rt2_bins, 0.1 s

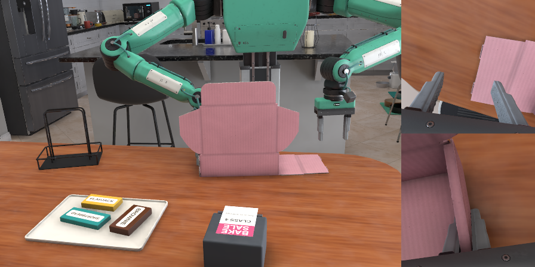R 523 -245 20, 45 -1 -89, -1 -100 0, 9. L 528 172 102, 4 1 -100, 2 -100 -1, 66. Base. Camera 1712 -164 542, -94 -6 -33, -5 100 -5

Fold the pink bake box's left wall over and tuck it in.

0 128 128 128 128 128 128 238 127 134 117 128 130 126 103 128 128 128
